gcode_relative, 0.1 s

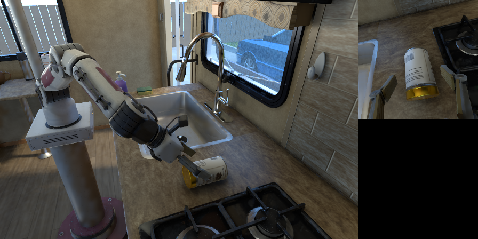R 492 -612 255, 69 0 -72, 1 -100 0, 106. Camera 272 -1088 713, 28 82 -49, 94 -33 -2

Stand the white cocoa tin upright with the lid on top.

G91 G1 X5.2 Y-0.1 Z-8.6 A-0.1 B0.1 C0.1 S99.8
